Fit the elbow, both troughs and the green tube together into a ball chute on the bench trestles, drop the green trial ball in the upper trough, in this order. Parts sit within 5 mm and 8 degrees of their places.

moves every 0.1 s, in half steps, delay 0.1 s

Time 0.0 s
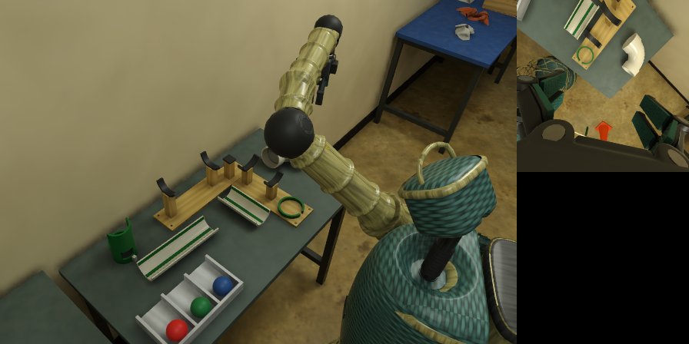C544 R557695553500600500528500596112e523649439

hold
B497500504
B491500516
R503498497 B483500531
R500496494 B475499544
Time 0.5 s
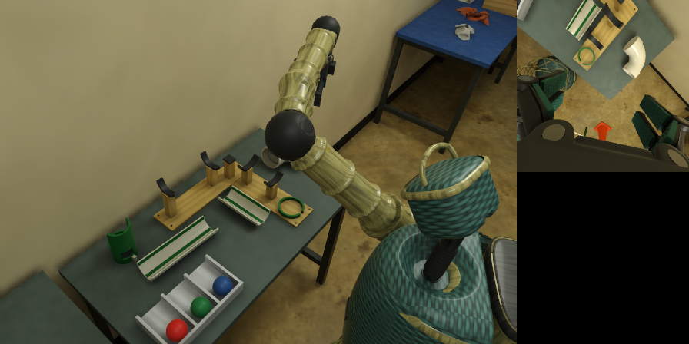C544 R554695551500600500525500597112e523649436

B468498557
R498498496 B463498564
B460498568
B459497570
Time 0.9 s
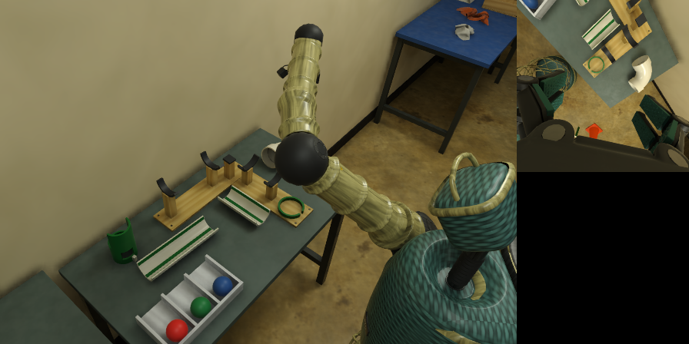C544 R539695533501600500507500600112e529649417

B460497569
B463498561
B469498551
B476499540
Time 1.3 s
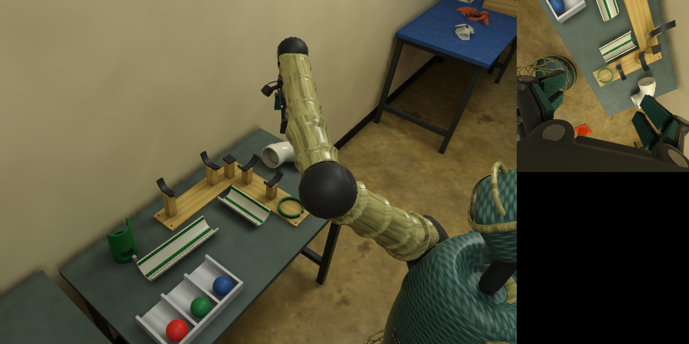C544 R527695511500600500487500599112e540649394

R499502501 B484499525
B493500512
R500500503
hold
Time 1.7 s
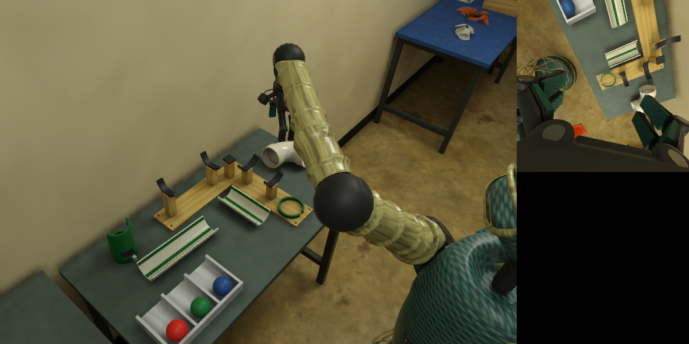C544 R524695503500600500480500598112e546649386

hold
hold
R503506506
R503516517
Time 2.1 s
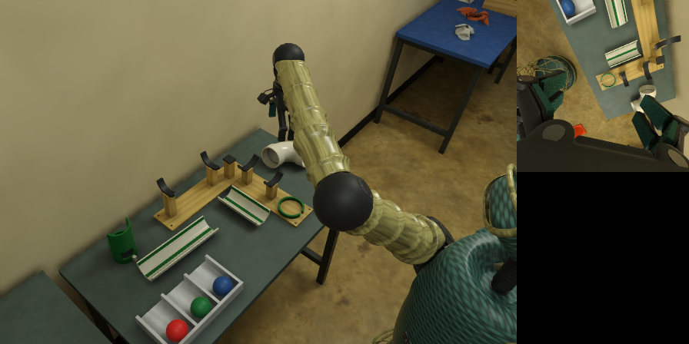C544 R524695504500600500480500598112e546649386

R505530535497502500500
R510542551
R515558569496502499500
R516568579496502499500
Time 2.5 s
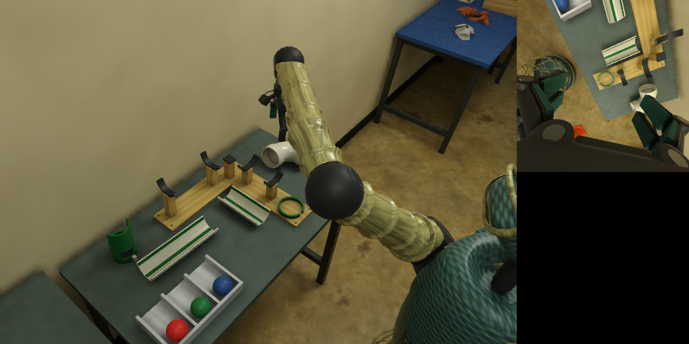C544 R526703513500600498481502598112e543649393

R518572583496502499500
R519572584497502500500
R519572584497502500500
R519572584497504500500e480510600
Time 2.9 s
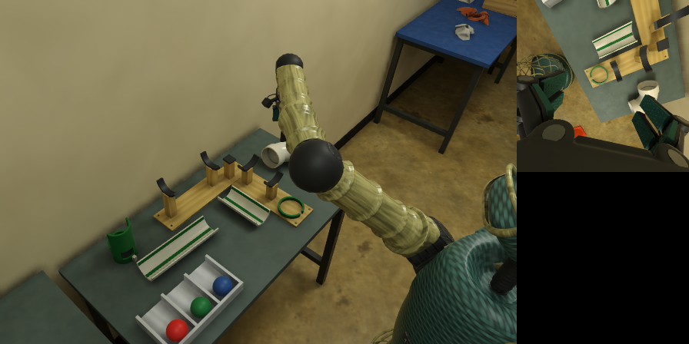C544 R530721534501600493483507598112e535651418

R518572586497504500500
R518572586497502500500
R517572584497502500500
R517574584497502500500
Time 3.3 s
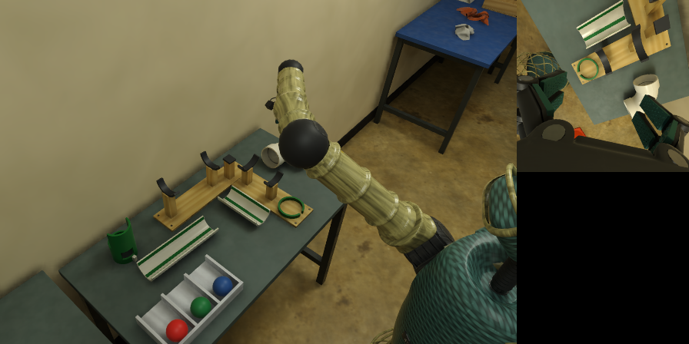C544 R534735550502599490485510598112e532654435

R518574586497502500500e495530605
R519572584497504500500e500532605
R519570584497504500500e502538603
R518572586497502500500e504544603
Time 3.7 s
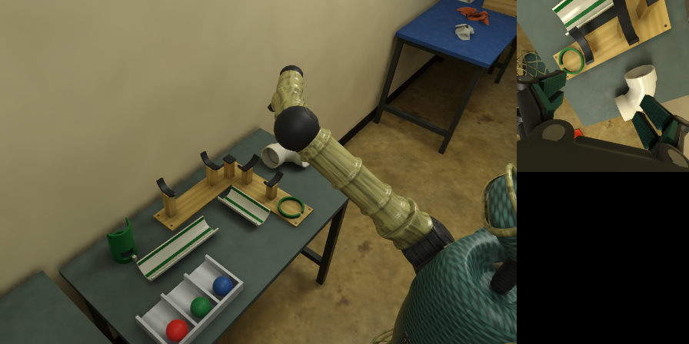C544 R538754572502599486488514598112e530663465

R518572586497502500500e507548603
R519572584497502500500e511550602
R518572583497502500500e517554599
R517568582497502500500e521556594
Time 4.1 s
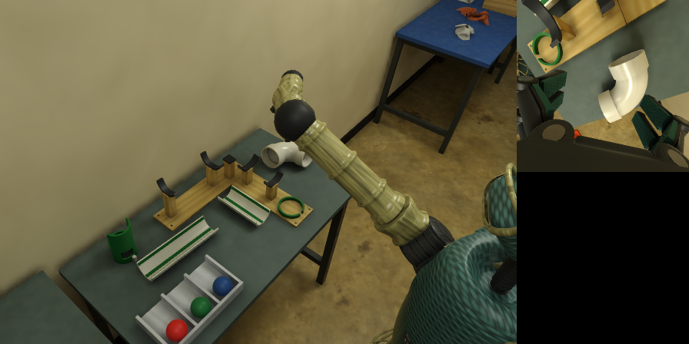C544 R542768589503598482489518598112e532672482

R515560572497502500500e521554583
R512548558e519544565
R510532537500502500500
R506512517
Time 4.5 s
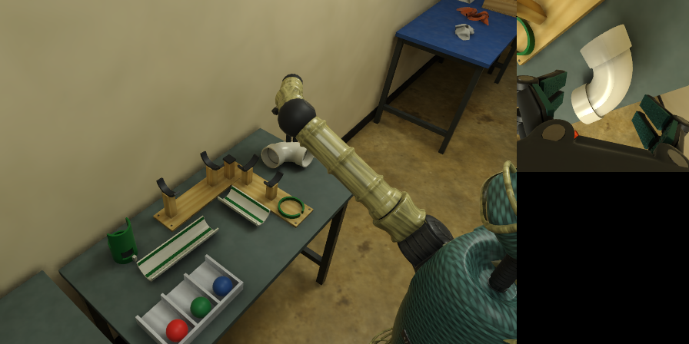C544 R544782605503598479491521597112e536683501

R503496500
hold
R502484480
hold
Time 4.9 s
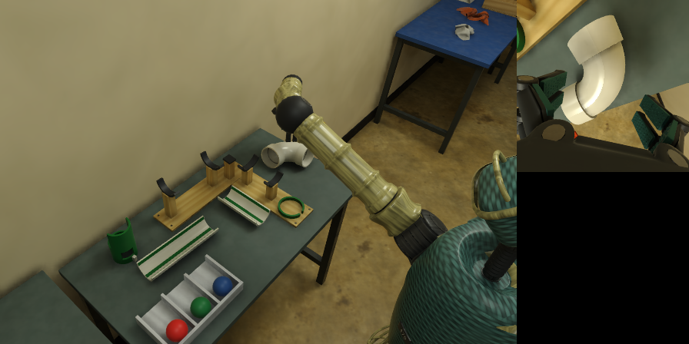C544 R545785608503598479491522597112e536682500

hold
R501496484
R500508486
R497524489503500500500
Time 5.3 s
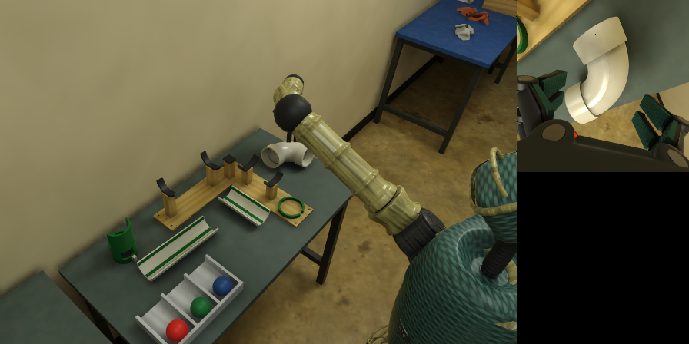C544 R545783606502598480491520598112e535679496

R495536490
R497546492
R498552493e513562565
R498554496
